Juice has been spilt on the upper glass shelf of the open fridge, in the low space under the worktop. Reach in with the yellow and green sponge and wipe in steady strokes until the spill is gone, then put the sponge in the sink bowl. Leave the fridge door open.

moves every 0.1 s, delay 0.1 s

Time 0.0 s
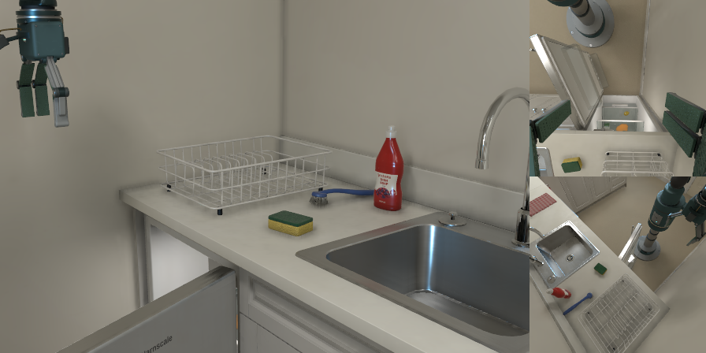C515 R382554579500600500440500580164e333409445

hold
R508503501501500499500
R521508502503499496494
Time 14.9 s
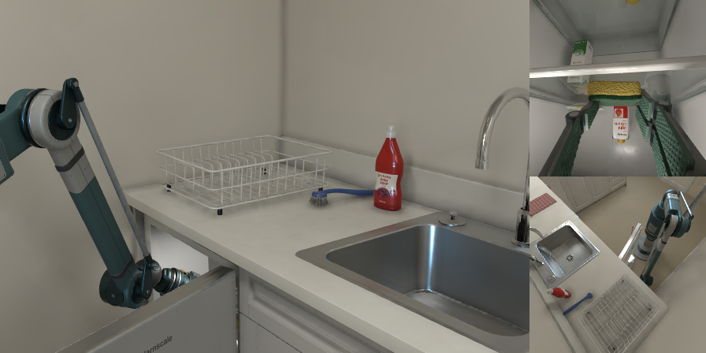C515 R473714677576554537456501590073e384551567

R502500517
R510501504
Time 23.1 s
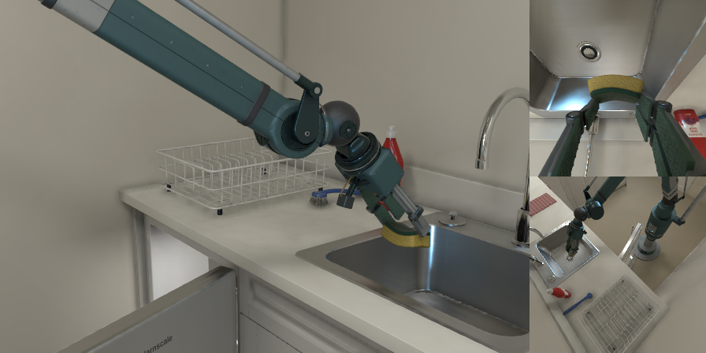C515 R575604558555575538444499583073e405474471

hold
R501501501
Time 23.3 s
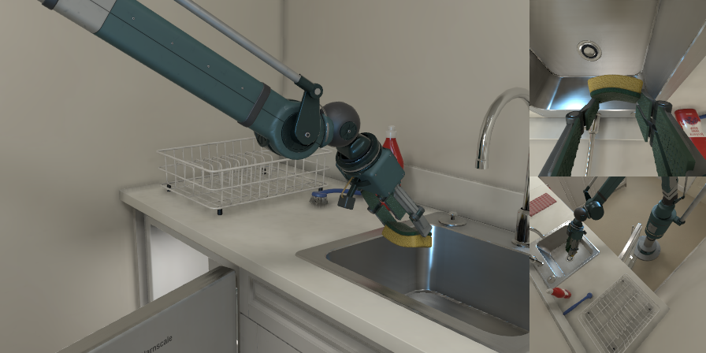C515 R575604558556574537444500583073e406474472

R507508505
R515516509
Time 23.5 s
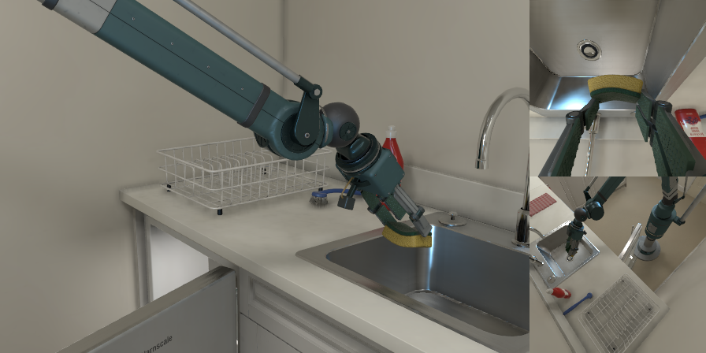C515 R576605559556574537445500583073e406474472

R524524513500500499500
R529528516501500498500
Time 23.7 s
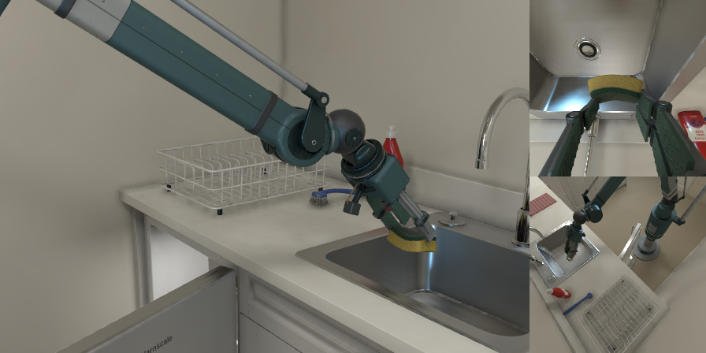C515 R580609561556574537445500583073e409477474

R530533517
R527535515501500499500
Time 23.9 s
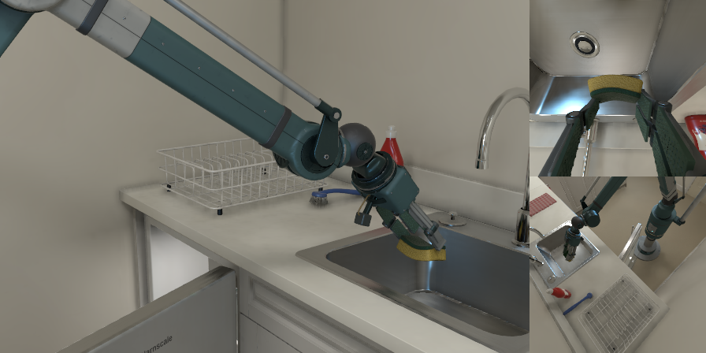C515 R586616565557573538444500583073e416483477

R521539512
R516543509
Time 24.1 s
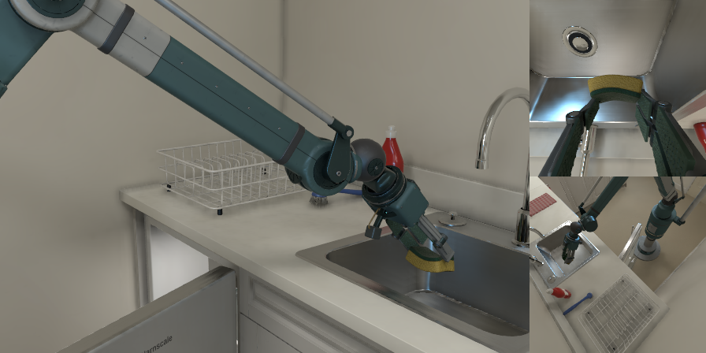C515 R592624568557573538444500583073e423490480

R510545507500500499500
R506546505
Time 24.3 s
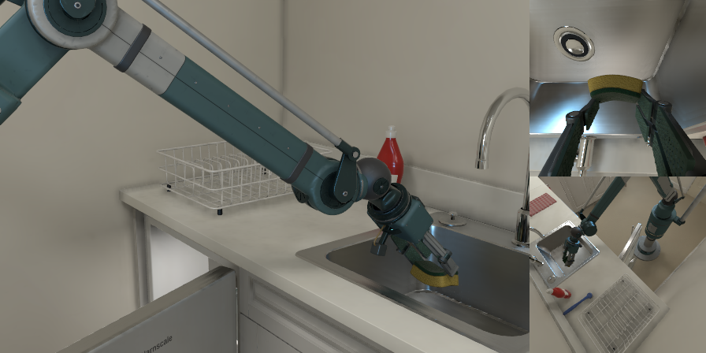C515 R595634570558572539444500583073e428496483

R503542503
R503538501
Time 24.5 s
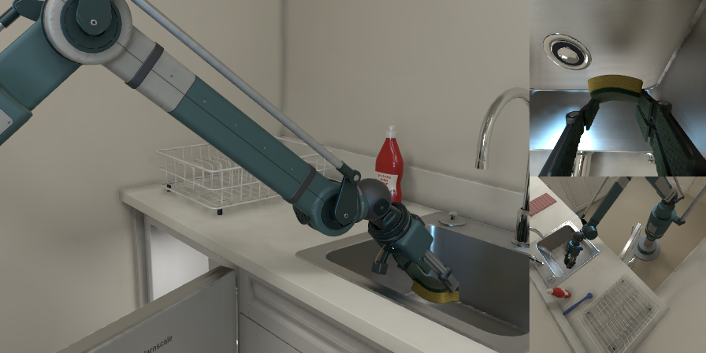C515 R596644571558571539444500583073e433502485

R501528501
R500520500
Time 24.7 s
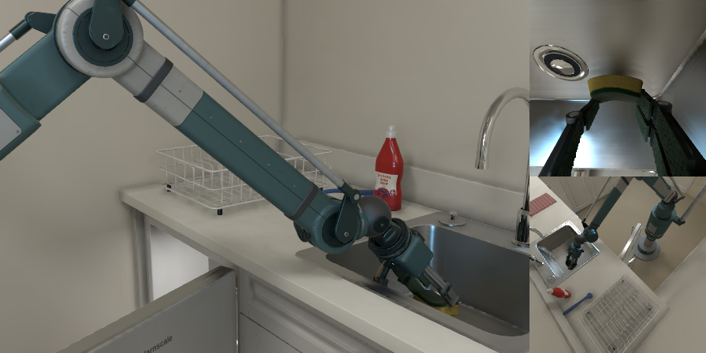C515 R597652571559571539444500583073e436507487

R499510500
hold
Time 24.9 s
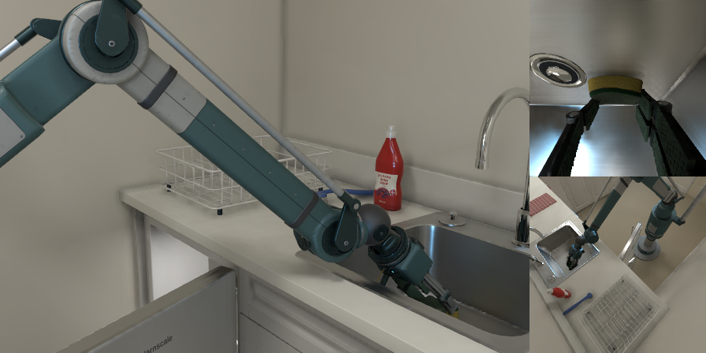C515 R597655571558571539444500583073e438509488

hold
hold
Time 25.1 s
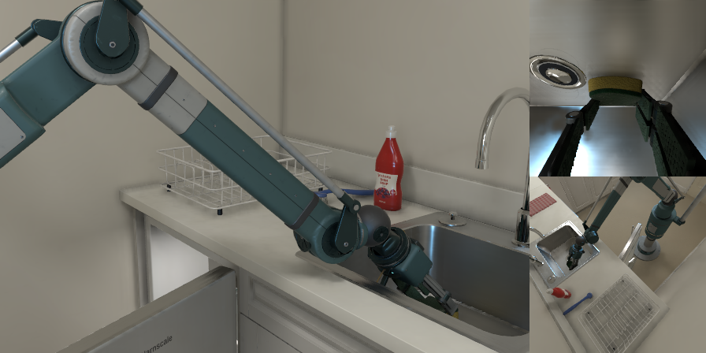C515 R597656571558572539444500583073e438510488

R500500500500500501538
hold
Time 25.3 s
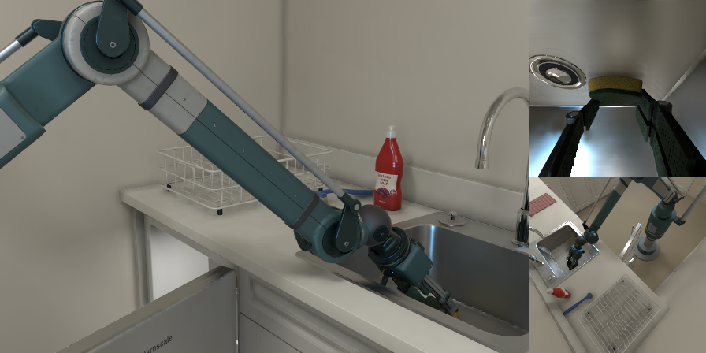C515 R597656571558572538444500583073e438510488

R501501500500500500500
hold
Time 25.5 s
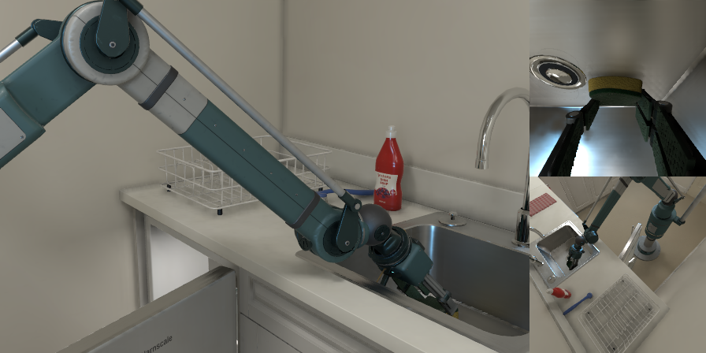C515 R597655571558572538444500583078e438510488

R500500500
hold
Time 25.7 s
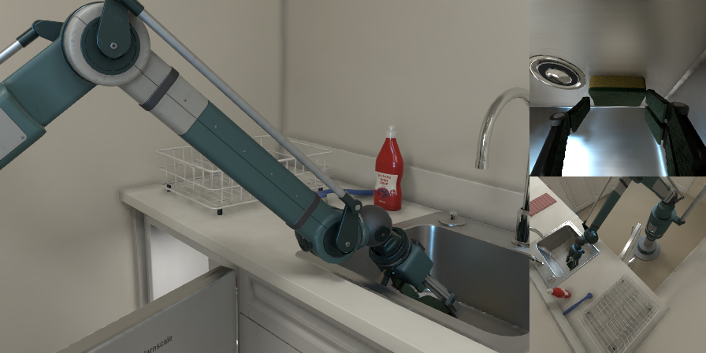C515 R597656571558572538444500583111e438510488

R500498500
R499489500
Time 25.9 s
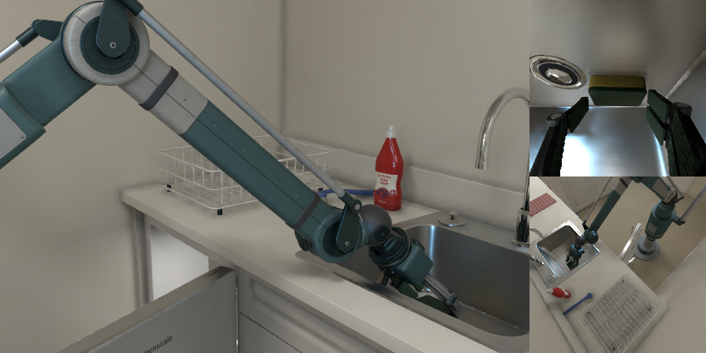C515 R597656571558572538444500583111e438510488

R497477498
R496464497
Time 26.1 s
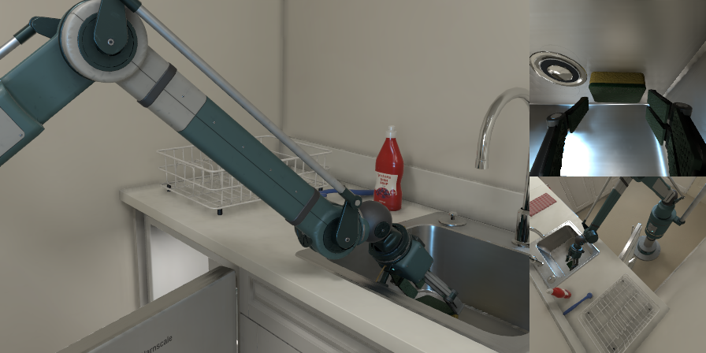C515 R596652571558572538444500583111e437509488

R496457497
R493454495
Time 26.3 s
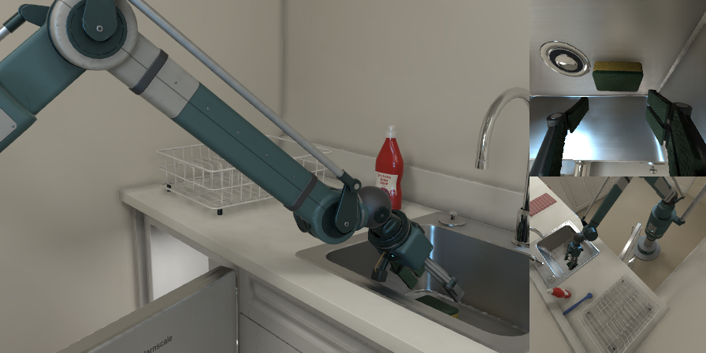C515 R596644570558572538444500583111e434504486

R491454493
R486455491
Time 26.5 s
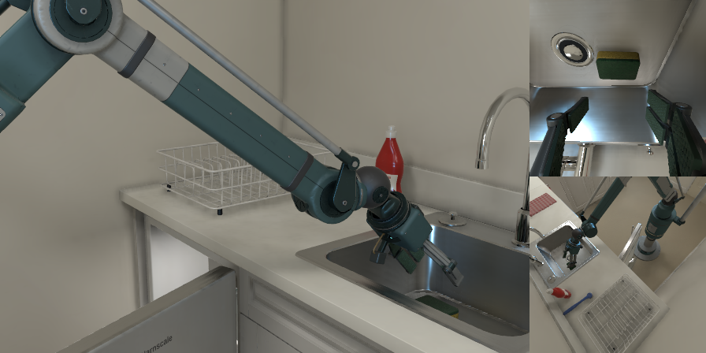C515 R594633569557573538444500583111e430498484

R482458489
R479460487
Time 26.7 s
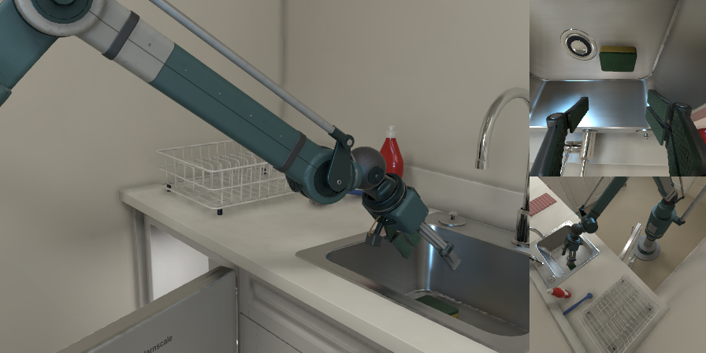C515 R590624567557573538444500583111e424492481

R478464486
R481473488
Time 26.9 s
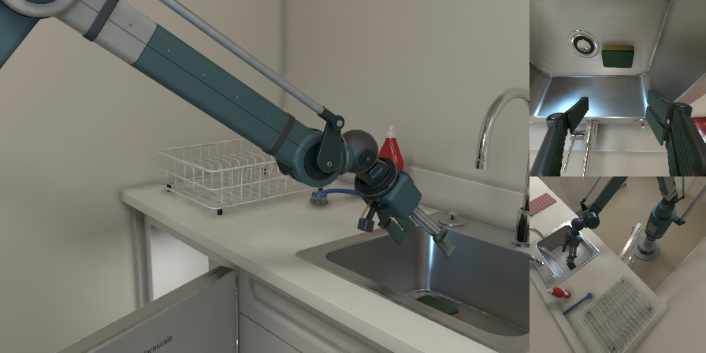C515 R585615564557572538445500583111e418485478

R486481491
R493491495
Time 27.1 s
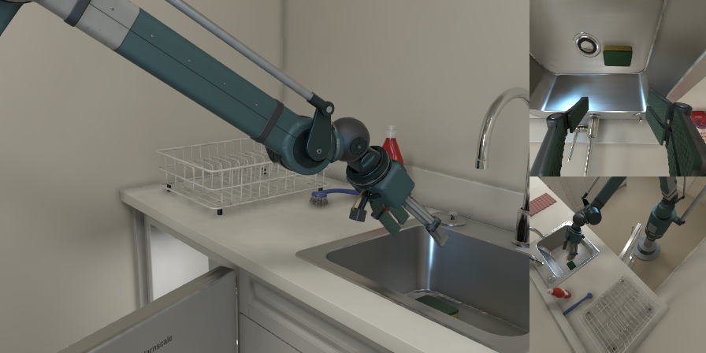C515 R581609561558572538444500583111e412480475

R498497498
hold
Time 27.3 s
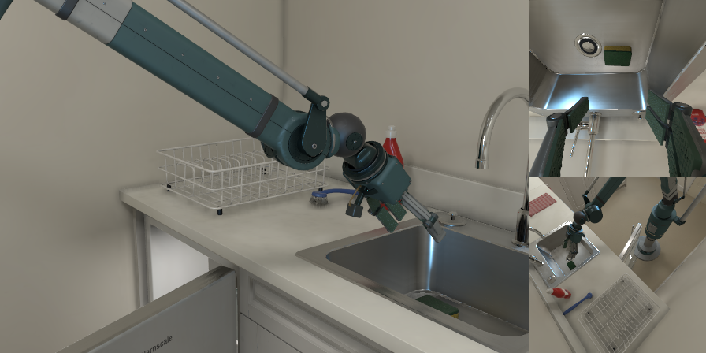C515 R580608560558572538444500583111e410478474

hold
hold
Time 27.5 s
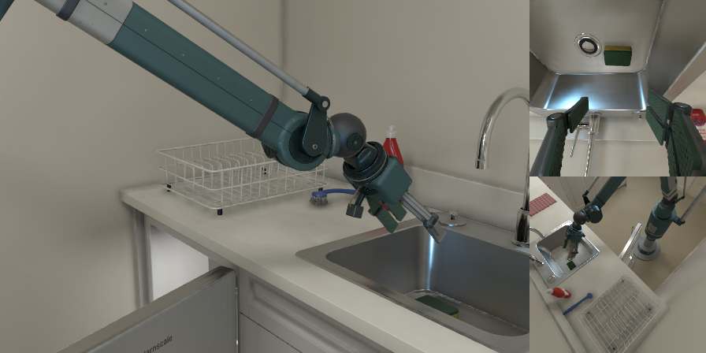C515 R580608561558572538444500583111e410478474

hold
hold
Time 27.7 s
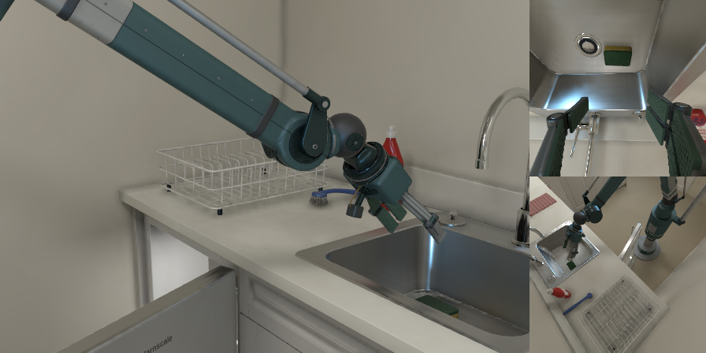C515 R580608561558572538444500583111e410478474

hold
hold
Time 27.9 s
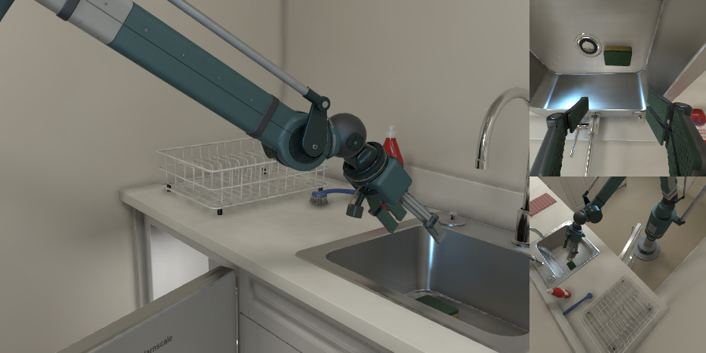C515 R580608561558572538444500583111e410478474

hold
hold
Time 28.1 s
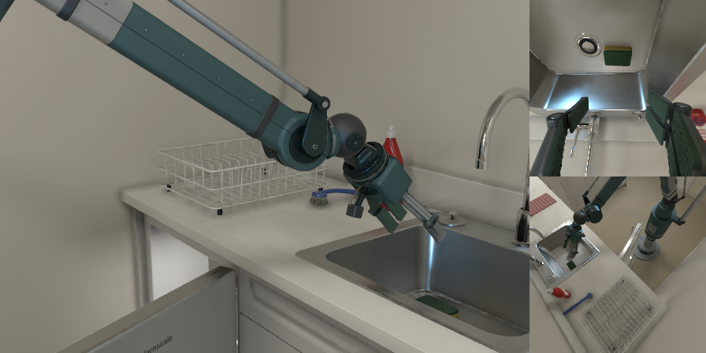C515 R580608561558572538444500583111e410478474

hold
hold
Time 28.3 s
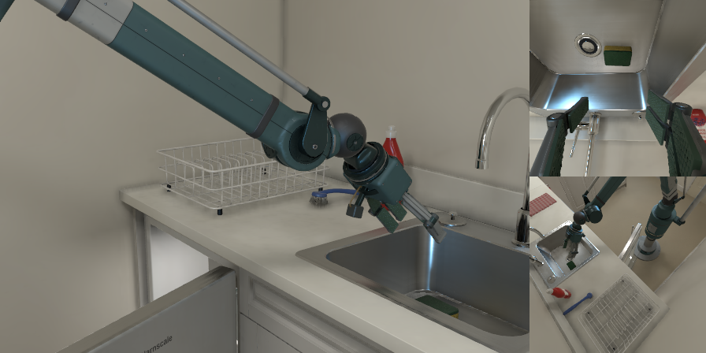C515 R580608561558572538444500583111e410478474

hold
hold
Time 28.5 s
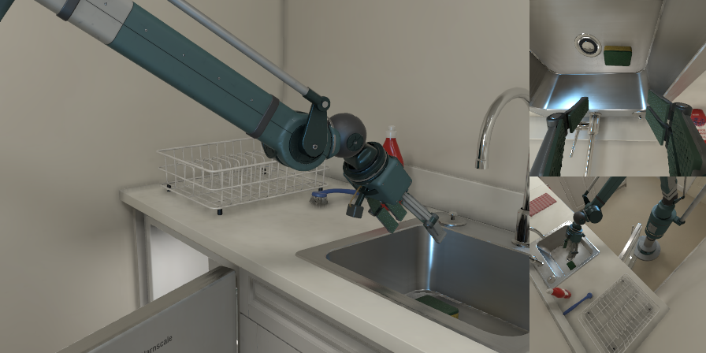C515 R580608561558572538444500583111e410478474

hold
hold
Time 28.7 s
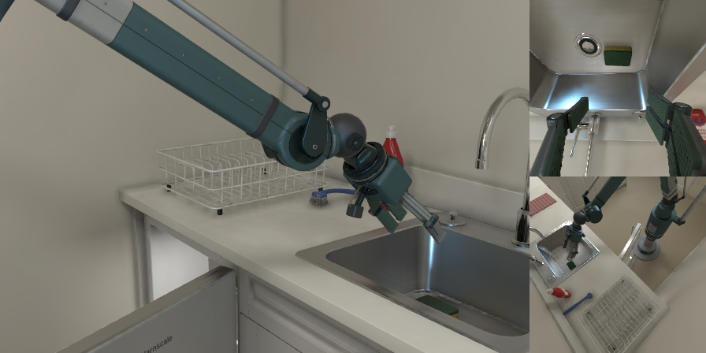C515 R580608561558572538444500583111e410478474

done
